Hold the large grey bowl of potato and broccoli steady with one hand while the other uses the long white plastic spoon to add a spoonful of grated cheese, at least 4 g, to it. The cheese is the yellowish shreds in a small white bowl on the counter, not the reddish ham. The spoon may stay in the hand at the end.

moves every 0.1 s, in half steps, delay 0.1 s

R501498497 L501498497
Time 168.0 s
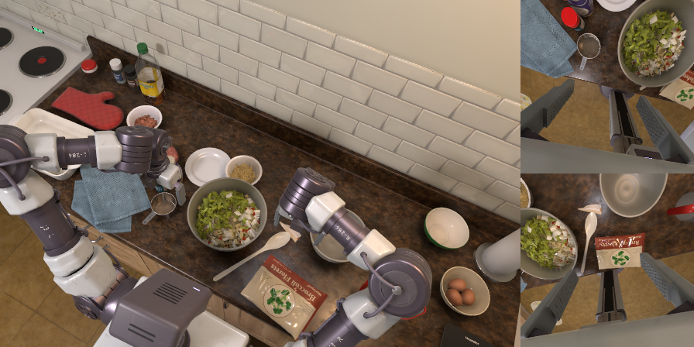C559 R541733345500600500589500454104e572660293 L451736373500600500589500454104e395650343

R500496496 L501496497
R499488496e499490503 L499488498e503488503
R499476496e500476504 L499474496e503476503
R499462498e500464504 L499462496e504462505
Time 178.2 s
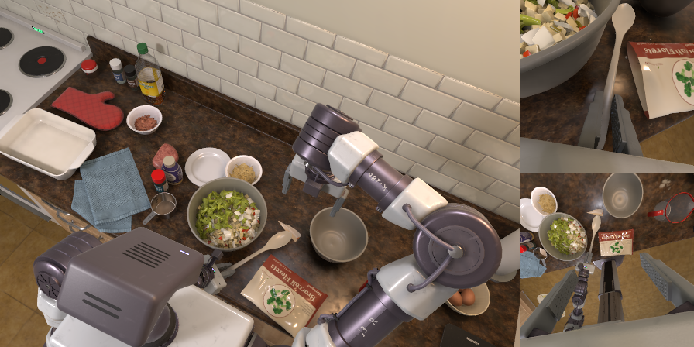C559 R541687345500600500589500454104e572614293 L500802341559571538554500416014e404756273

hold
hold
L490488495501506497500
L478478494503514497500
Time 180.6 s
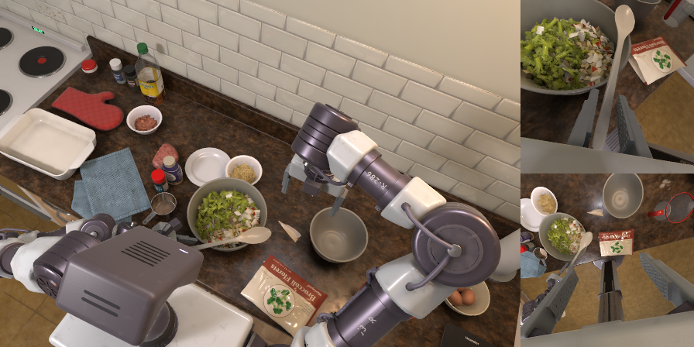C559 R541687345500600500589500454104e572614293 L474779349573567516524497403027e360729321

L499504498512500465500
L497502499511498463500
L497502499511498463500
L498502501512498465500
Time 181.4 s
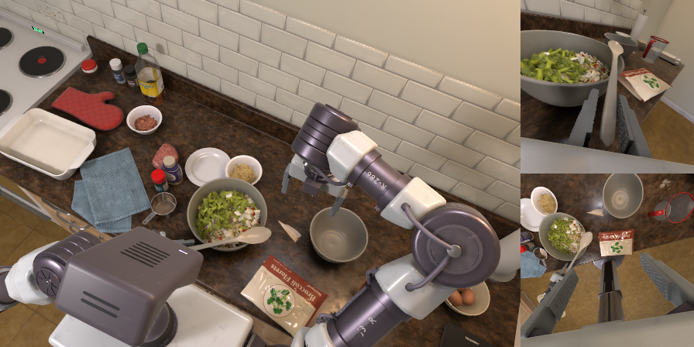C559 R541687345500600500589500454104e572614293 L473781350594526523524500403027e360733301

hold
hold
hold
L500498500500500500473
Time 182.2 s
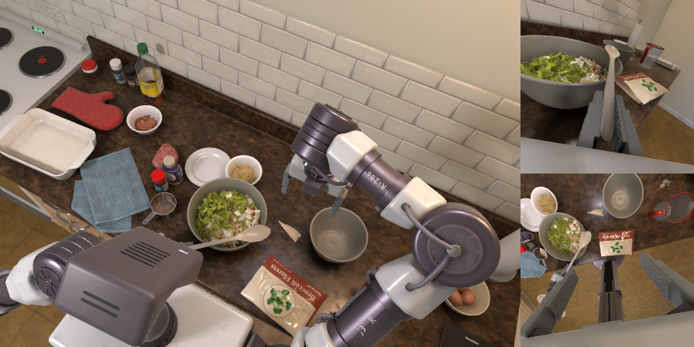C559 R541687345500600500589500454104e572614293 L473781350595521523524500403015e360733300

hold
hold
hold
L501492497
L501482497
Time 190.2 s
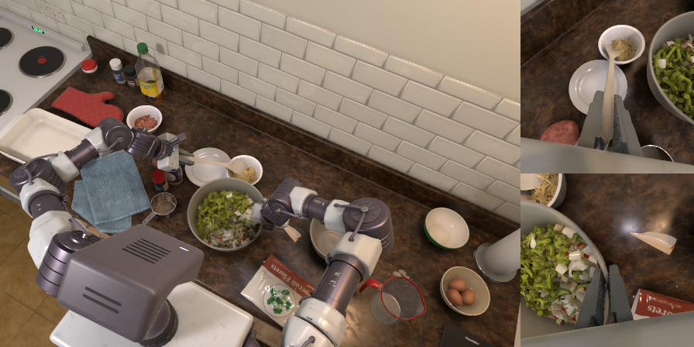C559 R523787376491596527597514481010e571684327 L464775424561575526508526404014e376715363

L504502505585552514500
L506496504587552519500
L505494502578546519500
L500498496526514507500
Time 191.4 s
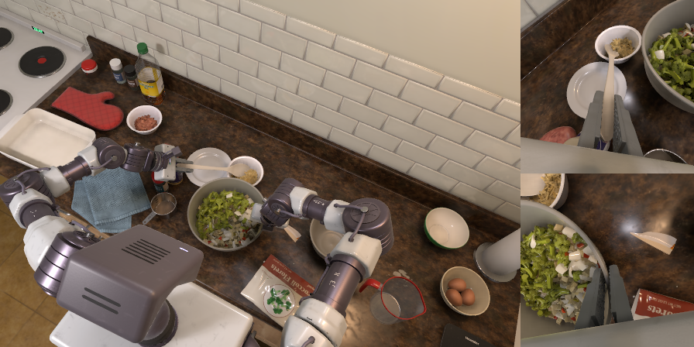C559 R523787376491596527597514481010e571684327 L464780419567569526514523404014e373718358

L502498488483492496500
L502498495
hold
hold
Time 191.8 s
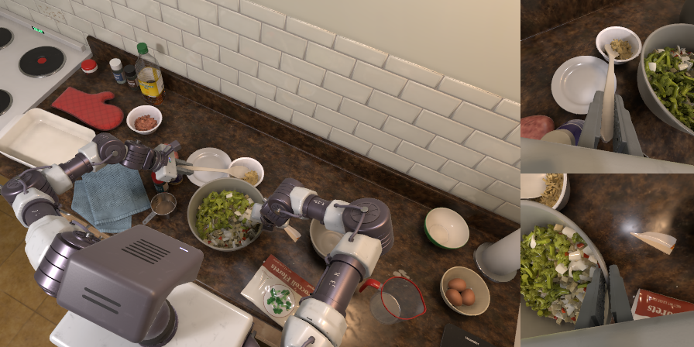C559 R523787376491596527597514481010e571684327 L464780418568570522522510403014e373718358

hold
hold
hold
hold
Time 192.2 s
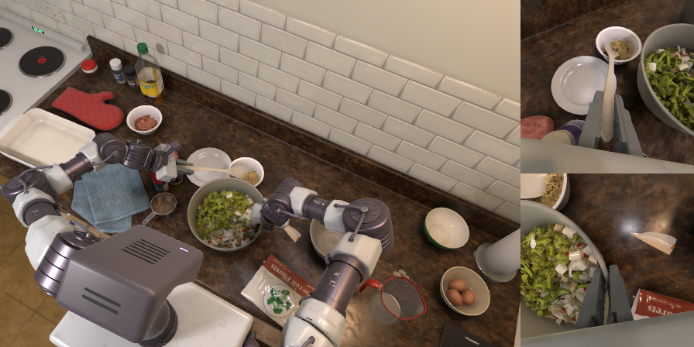C559 R523787376491596527597514481010e571684327 L464780418568570522521510403014e373718358

hold
hold
hold
hold
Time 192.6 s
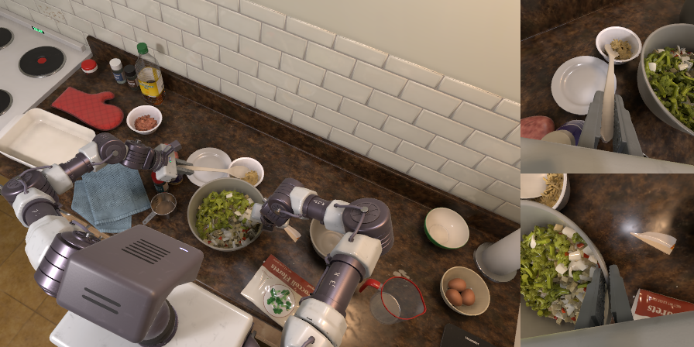C559 R523787376491596527597514481010e571684327 L464780418568570522521510403014e373718358

hold
hold
hold
hold
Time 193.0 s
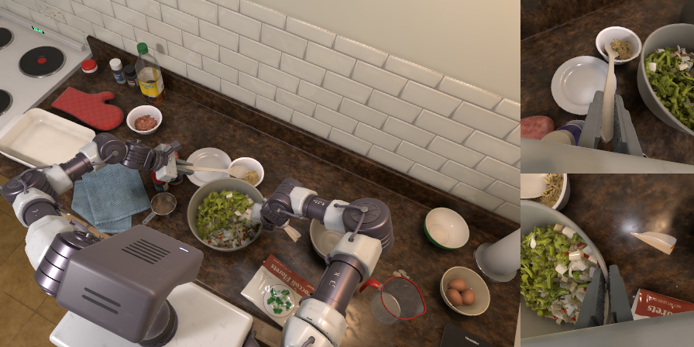C559 R523787376491596527597514481010e571684327 L464780418568570522521510403014e373718358

hold
hold
hold
hold
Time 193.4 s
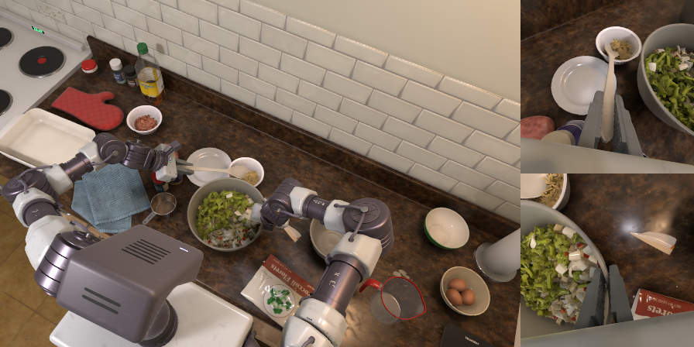C559 R523787376491596527597514481010e571684327 L464780418568570522521510403014e373718358

hold
hold
hold
hold
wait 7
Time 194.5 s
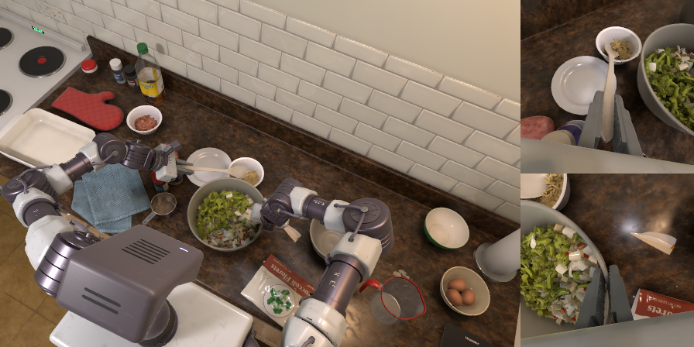C559 R523787376491596527597514481010e571684327 L464780418568570522521510403014e373718358

hold
hold
hold
hold
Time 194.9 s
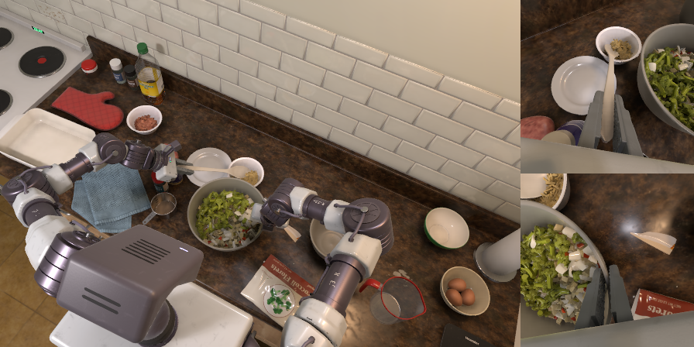C559 R523787376491596527597514481010e571684327 L464780418568570522521510403014e373718358

hold
hold
hold
hold
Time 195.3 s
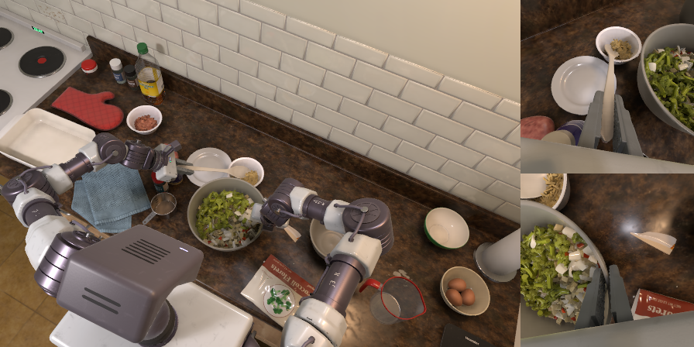C559 R523787376491596527597514481010e571684327 L464780418568570522521510403014e373718358

hold
hold
hold
hold
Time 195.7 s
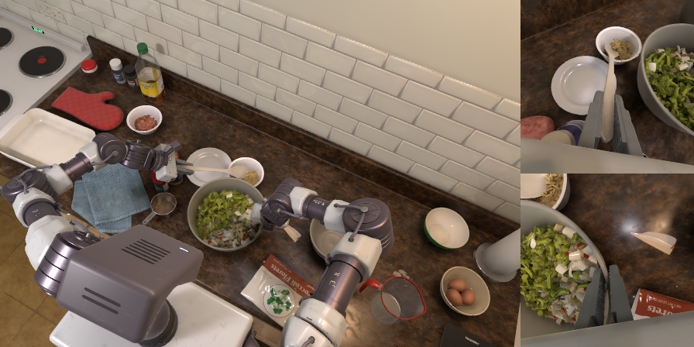C559 R523787376491596527597514481010e571684327 L464780418568570522521510403014e373718358

hold
hold
hold
hold
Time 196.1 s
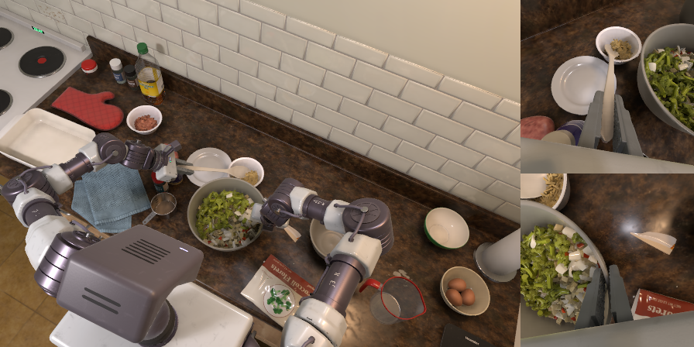C559 R523787376491596527597514481010e571684327 L464780418568570522521510403014e373718358

hold
hold
hold
hold
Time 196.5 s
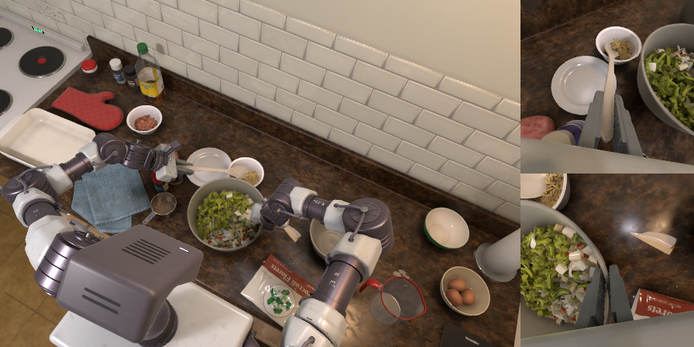C559 R523787376491596527597514481010e571684327 L464780418568570522521510403014e373718358

hold
hold
hold
hold
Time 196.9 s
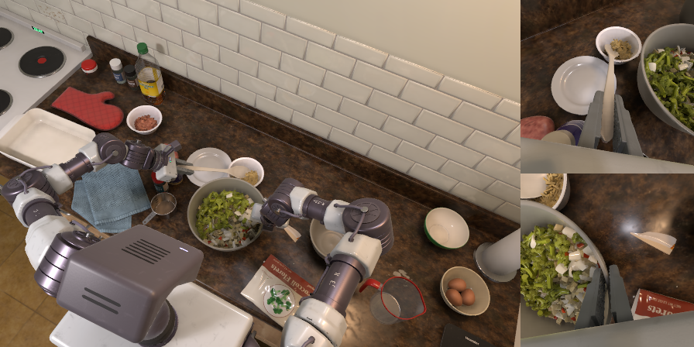C559 R523787376491596527597514481010e571684327 L464780418568570522521510403014e373718358

hold
hold
hold
hold
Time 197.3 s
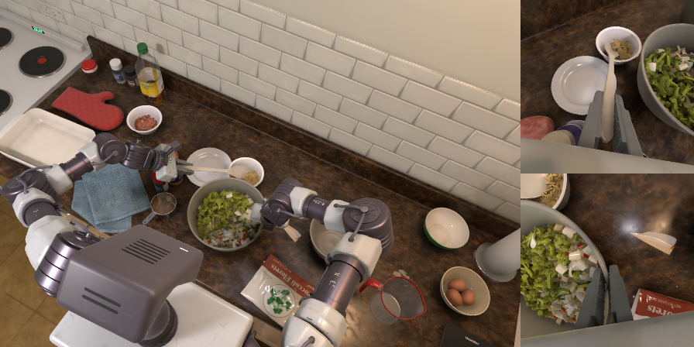C559 R523787376491596527597514481010e571684327 L464780418568570522521510403014e373718358

hold
hold
hold
hold
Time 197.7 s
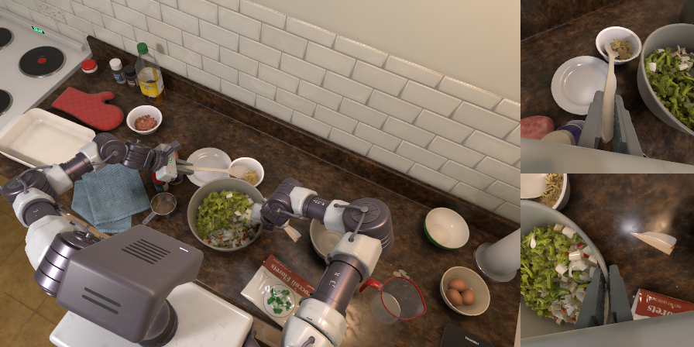C559 R523787376491596527597514481010e571684327 L464780418568570522521510403014e373718358

hold
hold
hold
hold
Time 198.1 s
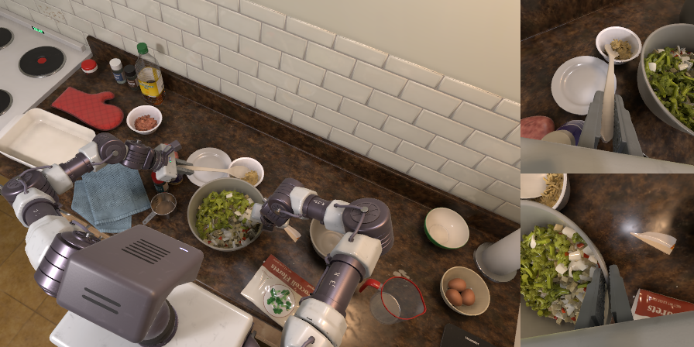C559 R523787376491596527597514481010e571684327 L464780418568570522521510403014e373718358

hold
hold
hold
hold
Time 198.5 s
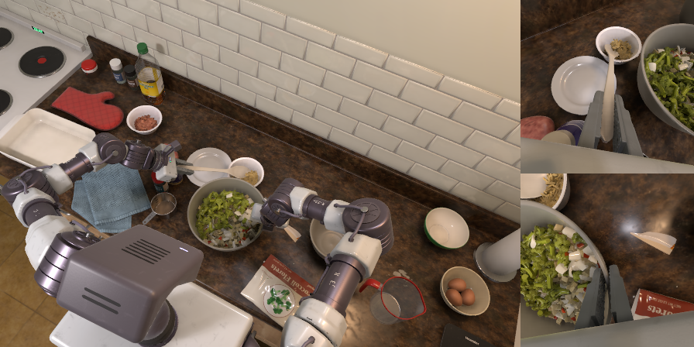C559 R523787376491596527597514481010e571684327 L464780418568570522521510403014e373718358

hold
hold
hold
hold
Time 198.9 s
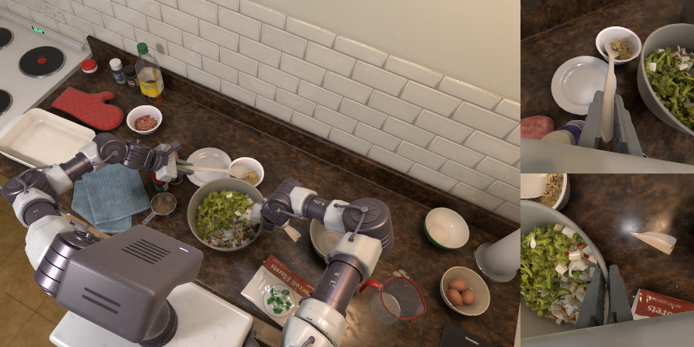C559 R523787376491596527597514481010e571684327 L464780418568570522521510403014e373718358

hold
hold
hold
hold
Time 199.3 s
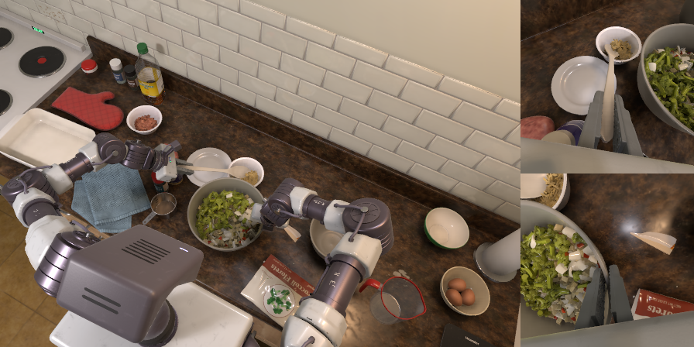C559 R523787376491596527597514481010e571684327 L464780418568570522521510403014e373718358

hold
hold
hold
hold
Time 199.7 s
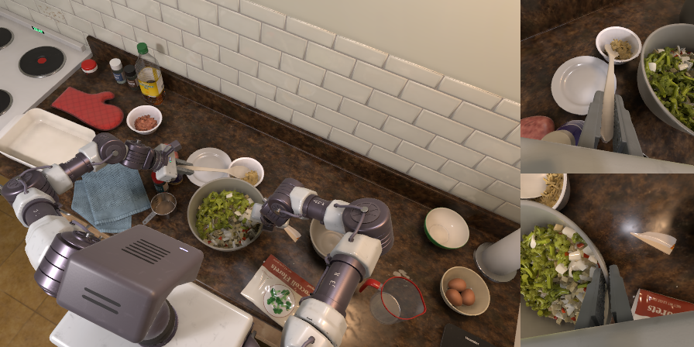C559 R523787376491596527597514481010e571684327 L464780418568570522521510403014e373718358

hold
hold
hold
hold
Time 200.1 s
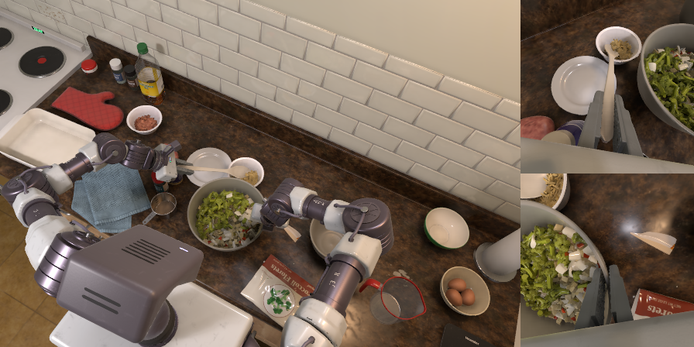C559 R523787376491596527597514481010e571684327 L464780418568570522521510403014e373718358

hold
hold
hold
hold
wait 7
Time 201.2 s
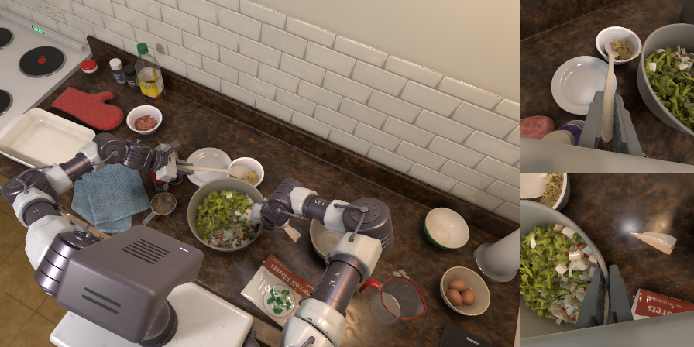C559 R523787376491596527597514481010e571684327 L464780418568570522521510403014e373718358

hold
hold
hold
hold
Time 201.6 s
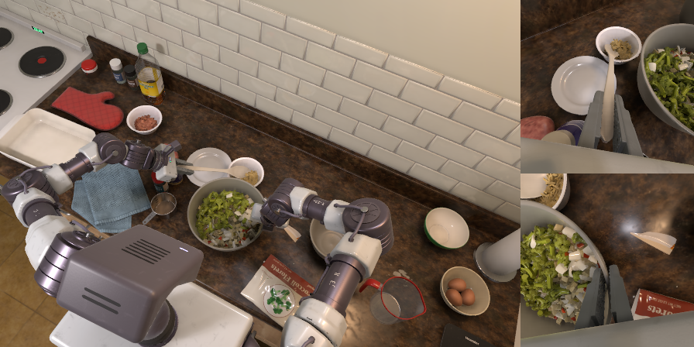C559 R523787376491596527597514481010e571684327 L464780418568570522521510403014e373718358

hold
hold
hold
hold
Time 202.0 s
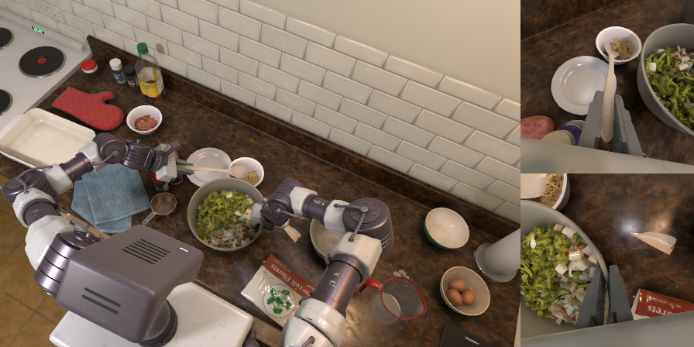C559 R523787376491596527597514481010e571684327 L464780418568570522521510403014e373718358

hold
hold
hold
hold
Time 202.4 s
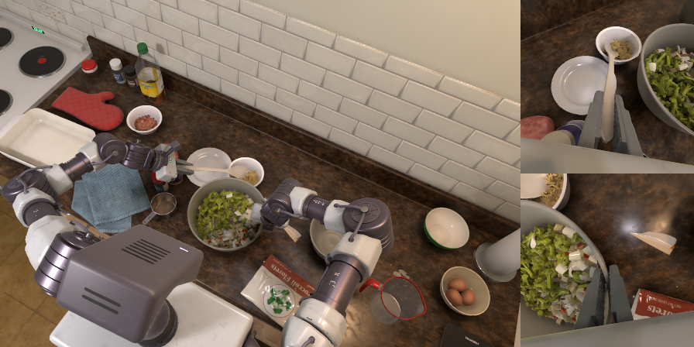C559 R523787376491596527597514481010e571684327 L464780418568570522521510403014e373718358

hold
hold
hold
hold
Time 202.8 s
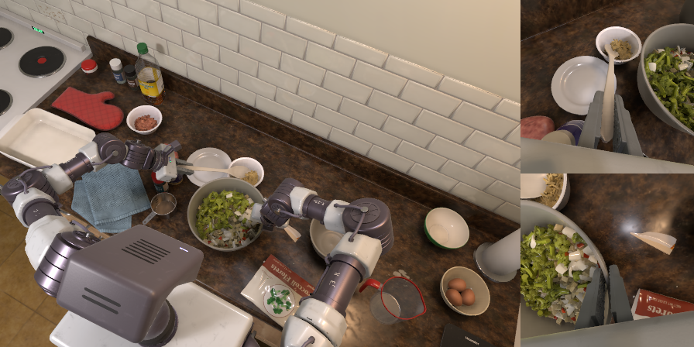C559 R523787376491596527597514481010e571684327 L464780418568570522521510403014e373718358

hold
hold
hold
hold
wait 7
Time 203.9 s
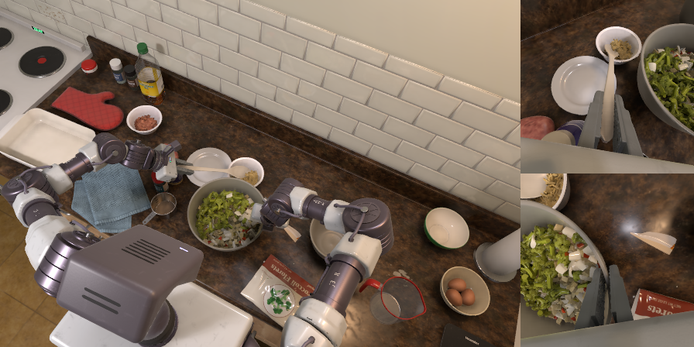C559 R523787376491596527597514481010e571684327 L464780418568570522521510403014e373718358

hold
hold
hold
hold
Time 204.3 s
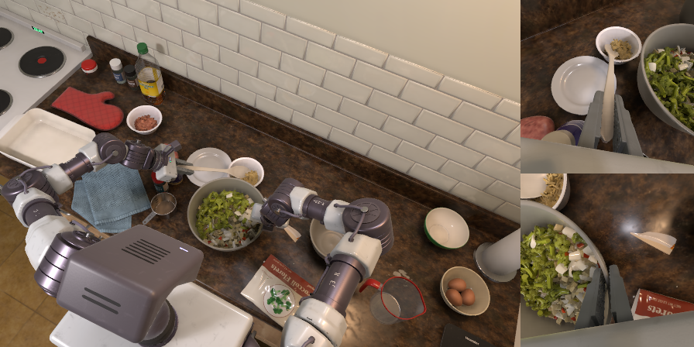C559 R523787376491596527597514481010e571684327 L464780418568570522521510403014e373718358

hold
hold
hold
hold
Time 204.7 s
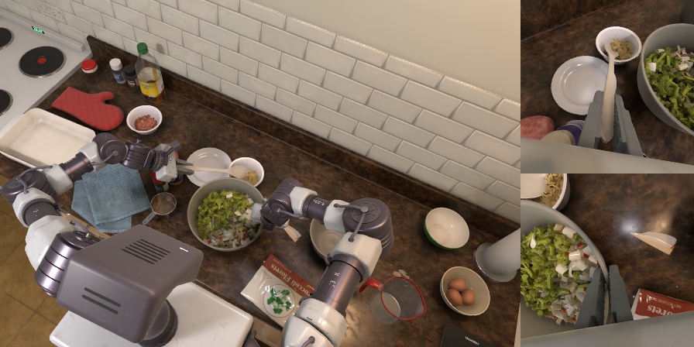C559 R523787376491596527597514481010e571684327 L464780418568570522521510403014e373718358

hold
hold
hold
hold
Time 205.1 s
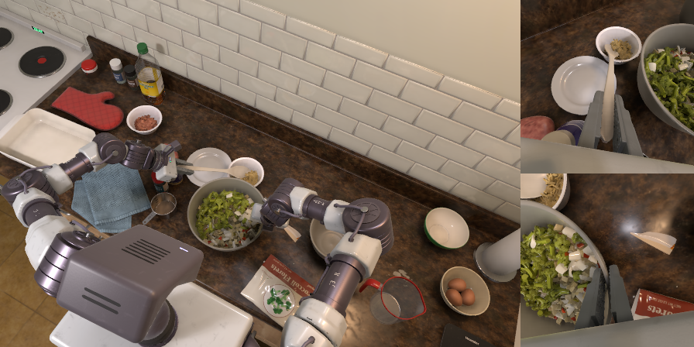C559 R523787376491596527597514481010e571684327 L464780418568570522521510403014e373718358

hold
hold
hold
hold
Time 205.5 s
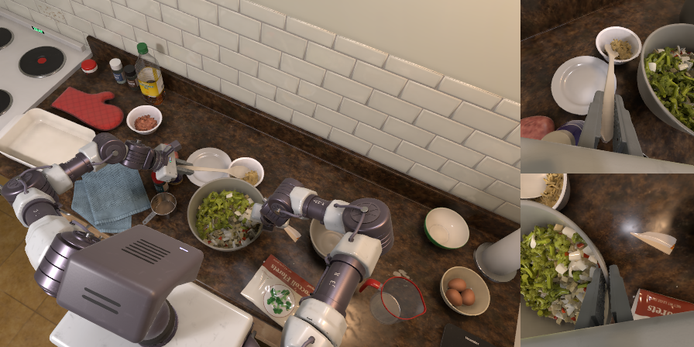C559 R523787376491596527597514481010e571684327 L464780418568570522521510403014e373718358

hold
hold
hold
hold
hold
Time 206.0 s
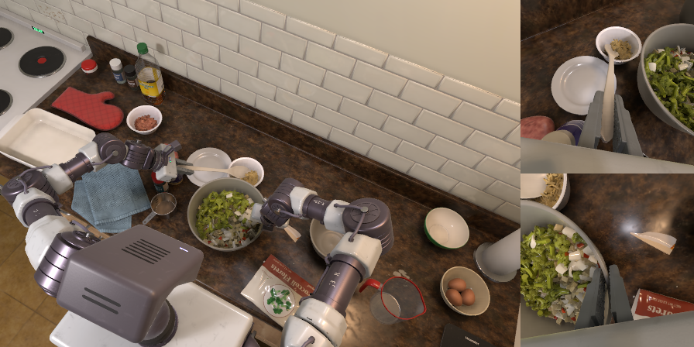C559 R523787376491596527597514481010e571684327 L464780418568570522521510403014e373718358

hold
hold
hold
hold
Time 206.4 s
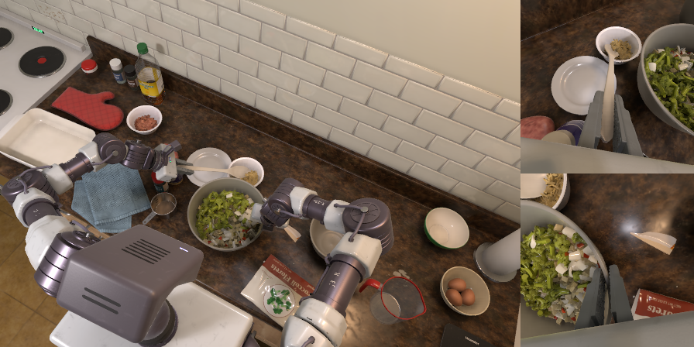C559 R523787376491596527597514481010e571684327 L464780418568570522521510403014e373718358

hold
hold
hold
hold
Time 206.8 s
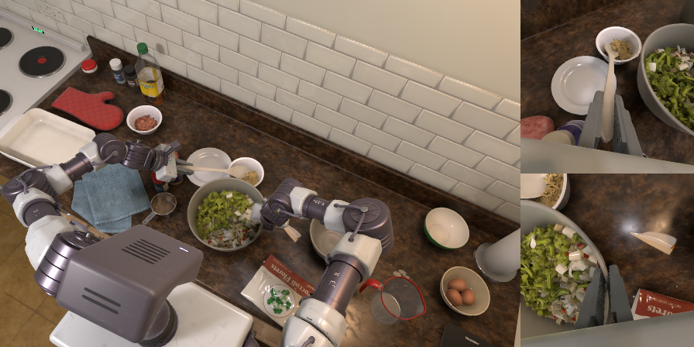C559 R523787376491596527597514481010e571684327 L464780418568570522521510403014e373718358

hold
hold
L503492507533524508500
L506488515565546517500
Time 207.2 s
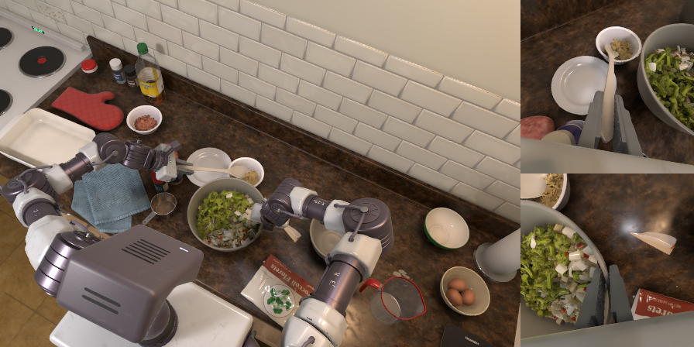C559 R523787376491596527597514481010e571684327 L464780418568570523520512403014e373718358

L508484514582556522500
L507486508575548520500
L504494494520512507500
L502502482458474493500
